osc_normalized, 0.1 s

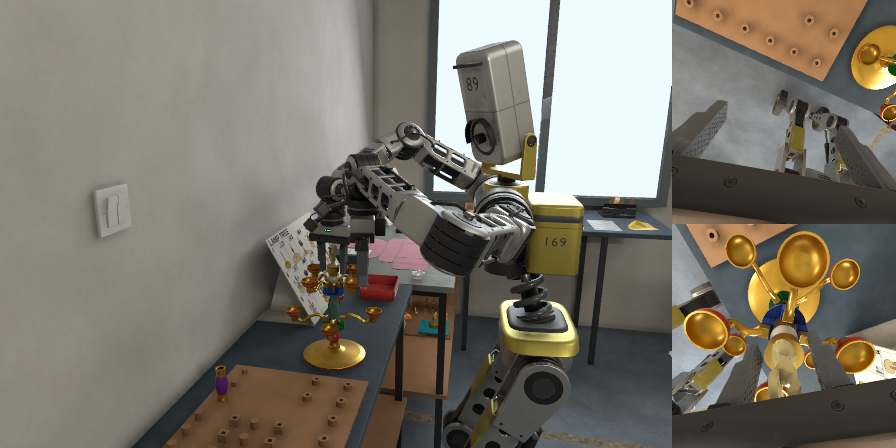R 459 54 251, 0 0 -100, 98 -18 0, 47. L 328 296 334, 0 0 -100, 18 -98 0, 110. Base. Camera 126 1268 674, 25 -94 -24, -97 -25 -1

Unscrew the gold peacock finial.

[0.000, 0.000, 0.000, 0.000, -0.001, 0.005, 0.87, 0.000, 0.000, 0.000, 0.000, 0.000, 0.000, -1.00, 0.000, 0.000, 0.000]
